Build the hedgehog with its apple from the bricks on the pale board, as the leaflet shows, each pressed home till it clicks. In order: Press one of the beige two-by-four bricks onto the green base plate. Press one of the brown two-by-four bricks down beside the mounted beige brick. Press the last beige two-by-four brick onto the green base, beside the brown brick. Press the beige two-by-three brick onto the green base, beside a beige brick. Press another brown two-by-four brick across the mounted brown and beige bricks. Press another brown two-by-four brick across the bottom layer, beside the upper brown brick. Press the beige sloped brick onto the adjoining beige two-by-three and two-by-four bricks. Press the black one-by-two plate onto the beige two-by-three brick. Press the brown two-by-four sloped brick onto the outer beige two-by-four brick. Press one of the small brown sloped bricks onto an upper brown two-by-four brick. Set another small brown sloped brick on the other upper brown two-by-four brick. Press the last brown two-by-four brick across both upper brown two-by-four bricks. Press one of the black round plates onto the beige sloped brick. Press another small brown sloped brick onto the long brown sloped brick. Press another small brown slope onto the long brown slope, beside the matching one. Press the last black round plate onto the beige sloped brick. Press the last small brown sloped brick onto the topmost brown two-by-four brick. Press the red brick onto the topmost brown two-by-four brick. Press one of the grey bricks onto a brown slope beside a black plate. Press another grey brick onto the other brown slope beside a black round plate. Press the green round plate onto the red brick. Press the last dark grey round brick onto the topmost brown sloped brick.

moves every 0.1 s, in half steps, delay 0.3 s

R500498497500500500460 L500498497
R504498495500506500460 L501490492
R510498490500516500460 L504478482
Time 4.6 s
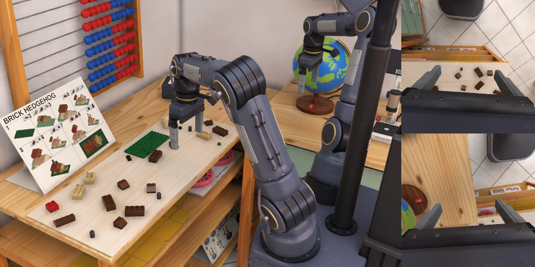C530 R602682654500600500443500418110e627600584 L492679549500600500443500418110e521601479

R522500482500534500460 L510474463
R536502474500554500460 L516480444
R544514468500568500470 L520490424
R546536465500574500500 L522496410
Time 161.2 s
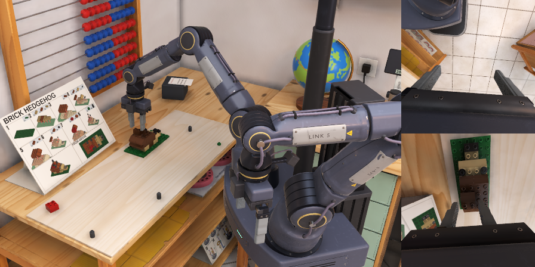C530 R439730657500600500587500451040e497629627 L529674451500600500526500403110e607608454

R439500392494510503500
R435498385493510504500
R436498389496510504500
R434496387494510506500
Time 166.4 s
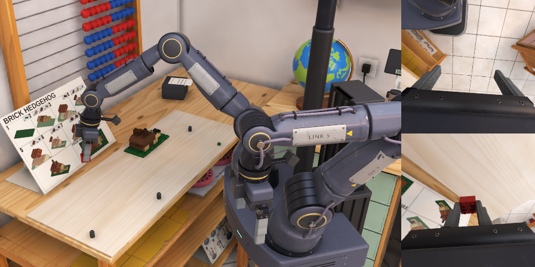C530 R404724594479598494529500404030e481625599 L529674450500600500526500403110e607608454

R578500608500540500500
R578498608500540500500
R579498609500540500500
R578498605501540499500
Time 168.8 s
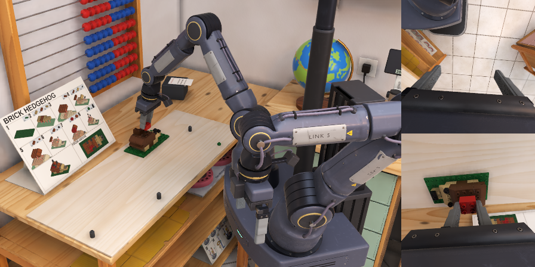C530 R447727655482598510452500412030e503615616 L529674451500600500526500403110e607608454

R499512501
R496508501
R496504501
R500504500501500501500
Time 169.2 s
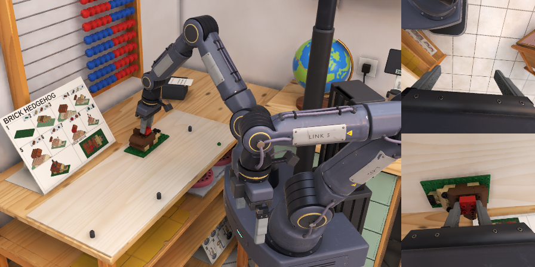C530 R447733656482598510451500413030e501618618 L529674451500600500526500403110e607608454

R501506499
R501508499
R501514499
R501518499
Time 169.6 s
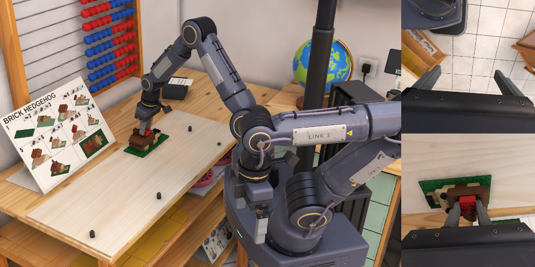C530 R446734656481598510451500413030e500619618 L529674451500600500526500403110e607608454

hold
hold
R503506500
R503500500499500499510
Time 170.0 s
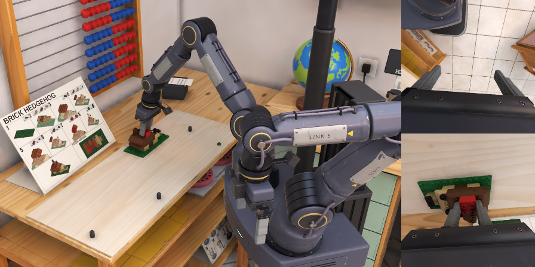C530 R446735656481598511451500413030e499620618 L529674450500600500526500403110e607608454

hold
hold
hold
R501498499
hold
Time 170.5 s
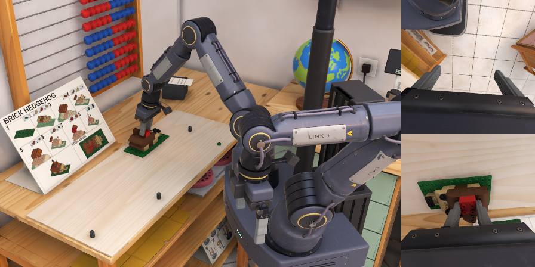C530 R446735656481598510451500413030e499620618 L529674450500600500526500403110e607608454

R501494499
R501480499
R503466500
R511464509
R524472519499500499491
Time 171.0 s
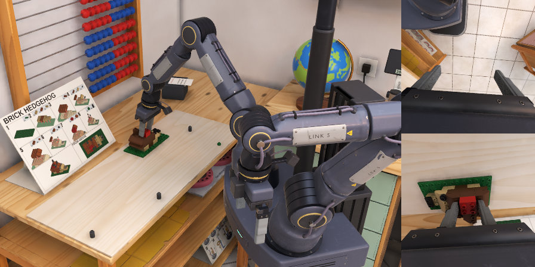C530 R447735656482598510451500413040e499620618 L529674451500600500526500403110e607608454

R546484537497500494500
R565494551495500491500
R586498567493500490500
R597500576495500489500
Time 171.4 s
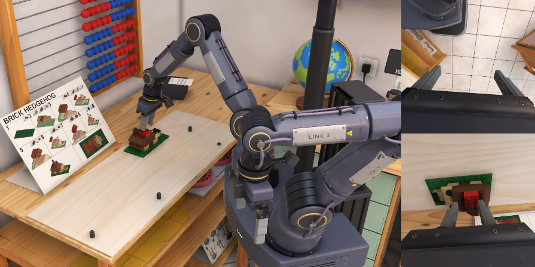C530 R449728658482598510451500413040e503616617 L529674450500600500526500403110e607608454

R601500580495500489500
R600502579495500489500
R594512576495500489500
R582528566496502490500
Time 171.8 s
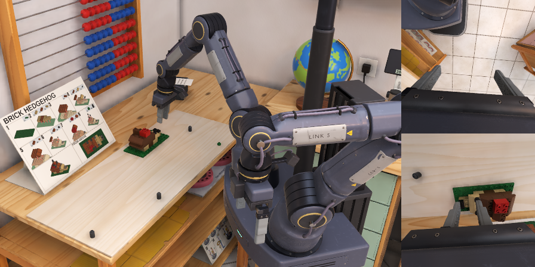C530 R466728672489599506451500413031e508617623 L529674451500600500526500403110e607608454

R565552551496502493500
R546566534497500494500
R521556516
R507536504
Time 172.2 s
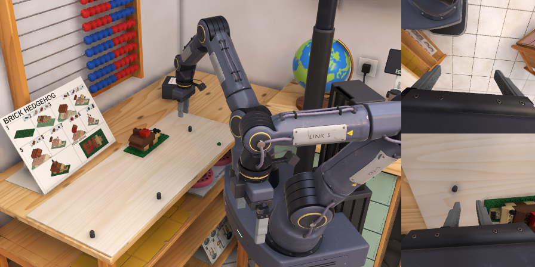C530 R486731688497600501451500413031e511623632 L529674451500600500526500403110e607608454

R503516500
R501504499
hold
hold
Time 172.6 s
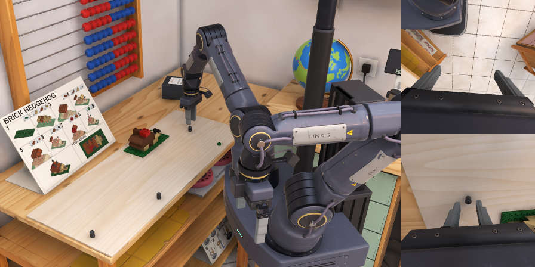C530 R492743693500600500451499413031e510632638 L529674451500600500526500403110e607608454

R501512499
R500524497
R500530497
R500528500
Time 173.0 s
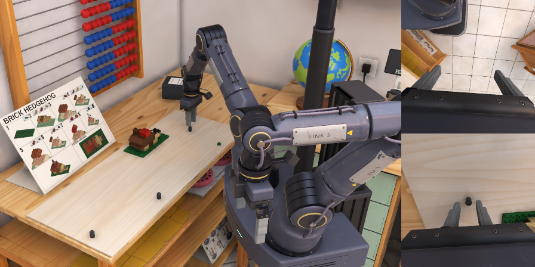C530 R492744693500600500451500413031e510632639 L529674451500600500526500403110e607608454

R501520499
R501510499500500500469
R501504499
hold
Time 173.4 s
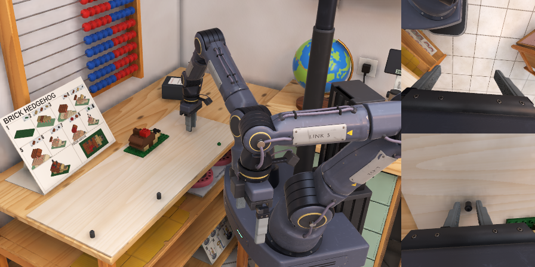C530 R492751693500600500451500413031e509636641 L529674451500600500526500403110e607608454

hold
hold
hold
R501494499
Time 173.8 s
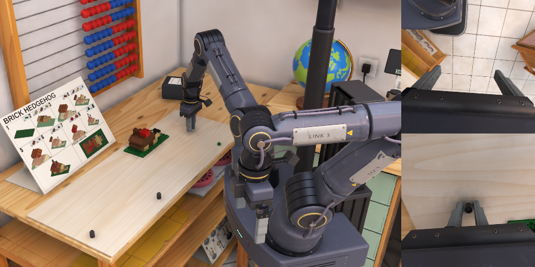C530 R492752693500600500451500413015e509637641 L529674451500600500526500403110e607608454

R501480499
R499460499500498500500
R487430493500490500500
R474408484500476500500
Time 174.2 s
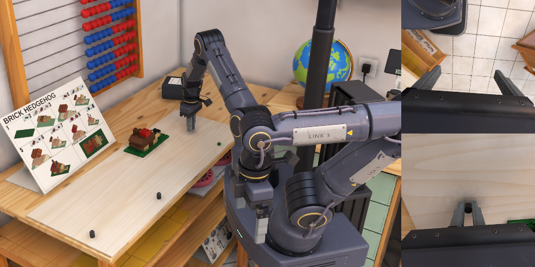C530 R492751693500600500451500413014e509637641 L529674451500600500526500403110e607608454

R451400472500454500500
R429412460500434500500
R408440452500418500500
R398472448500410500500
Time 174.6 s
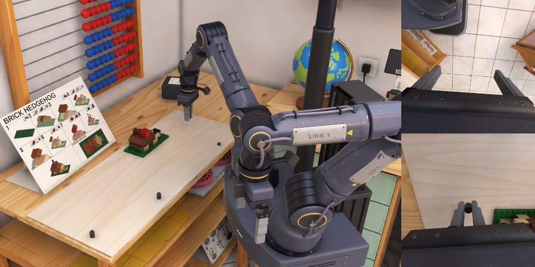C530 R488735691500600500463500407014e510628636 L529674451500600500526500403110e607608454

R394490446500406500500
R397496446500406500500
R401498448500410500500
R409498451500418500500
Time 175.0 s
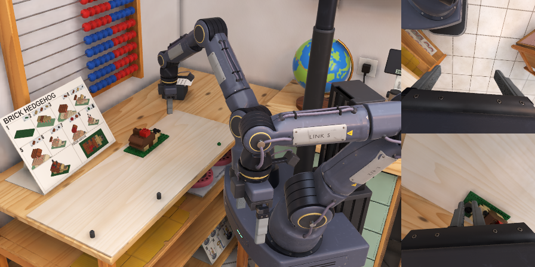C530 R467724681500600500525500403014e509623630 L529674451500600500526500403110e607608454

R429500460500434500500
R453502473500456503500
R476510487500476503500
R493516496
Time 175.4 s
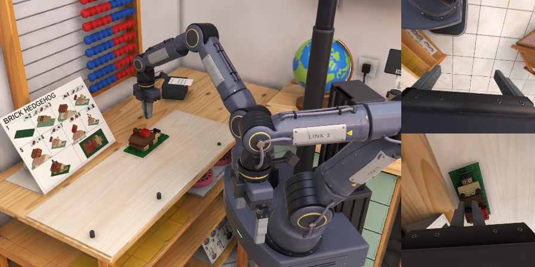C530 R446724670501600500578499438014e502627629 L529674451500600500526500403110e607608454

R501512499
hold
hold
R501498499
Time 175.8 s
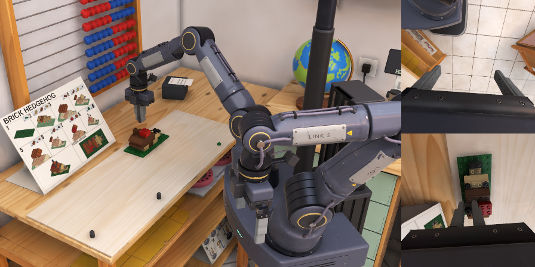C530 R441727667500600500587500451014e499630629 L529674451500600500526500403110e607608454

R501500499
R501514499
R503526500
R503528500
R503520500
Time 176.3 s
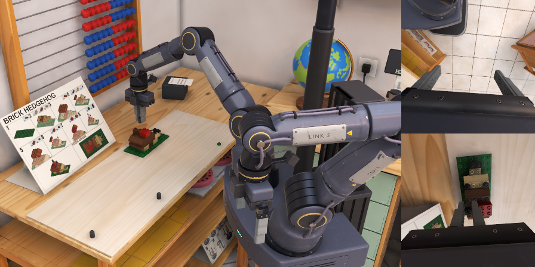C530 R442728667499600500587500451014e498630630 L529674451500600500526500403110e607608454

R500512497
R497504494
R497502494
R500504497
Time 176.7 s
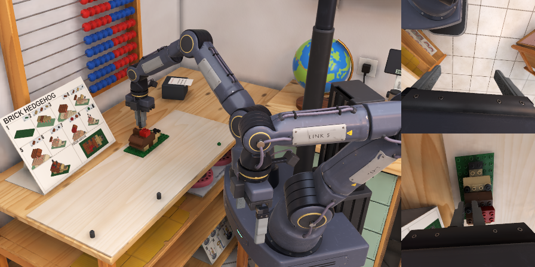C530 R442734667500600500587500450014e497633631 L529674451500600500526500403110e607608454

R501506499
R501508499
R501512499
R501516499
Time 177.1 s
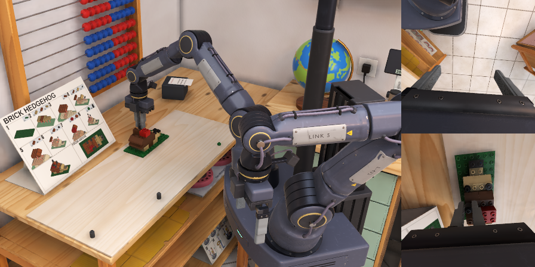C530 R441735667500600500587500450014e496633631 L529674451500600500526500403110e607608454

hold
hold
R501508499
R503498497
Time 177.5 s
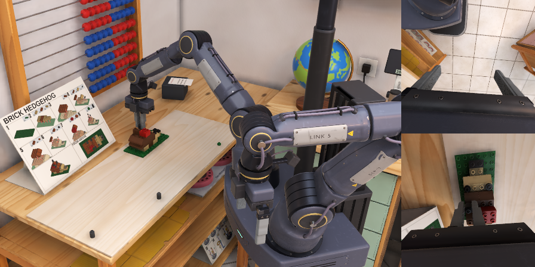C530 R441735667499600500587501450014e496634631 L529674450500600500526500403110e607608454

R503496497
hold
R501498499
R501500499
hold
R500500500
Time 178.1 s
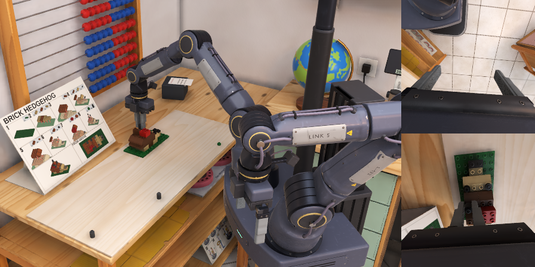C530 R441735667500600500587500450014e497633631 L529674451500600500526500403110e607608454

hold
R501498499
R503498497
R504498496
R504500499
R501500501
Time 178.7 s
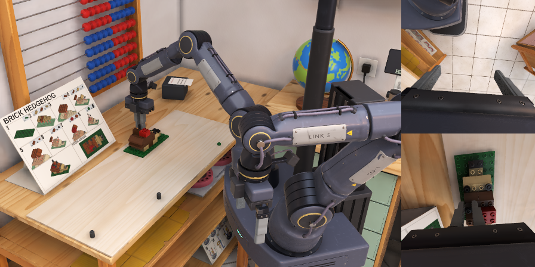C530 R441735667500600500587500450014e496634631 L529674451500600500526500403110e607608454

R501504501
R500508500
R501514499
R501516499
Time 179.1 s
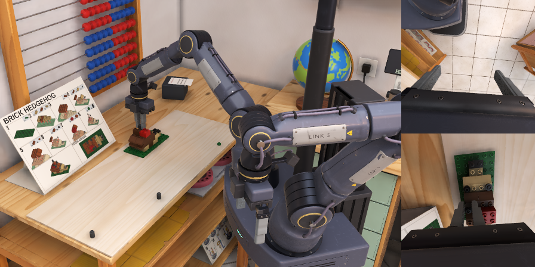C530 R441735666500600500587500451014e496633631 L529674450500600500526500403110e607608454

R501516499
hold
hold
R503508500
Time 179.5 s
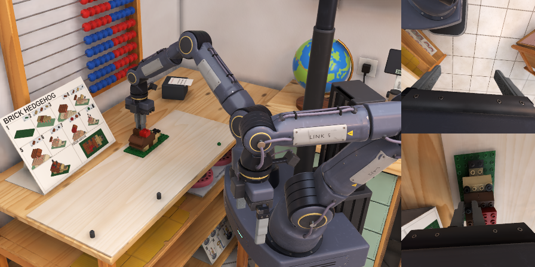C530 R441736667499600500587500450014e496634631 L529674450500600500526500403110e607608454

R503500500501500499510
R503498500
hold
hold
hold
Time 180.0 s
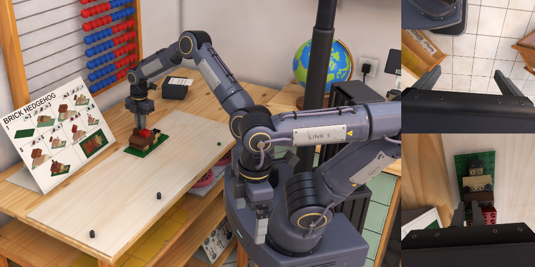C530 R441736667500600500587500450014e496634631 L529674451500600500526500403110e607608454

hold
R500496497
R501482499
R501468499
R503460489499504501500
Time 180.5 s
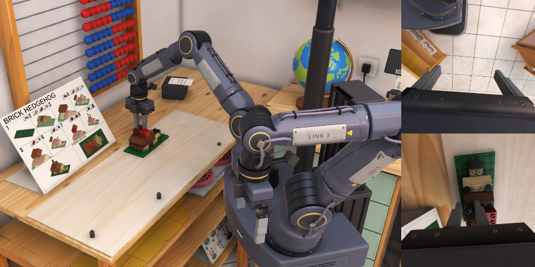C530 R442736667500600500587500450024e496634631 L529674451500600500526500403110e607608454

R508464473500512500507
R515478449500524500500
R522492424500536500500
R528498402500548500500
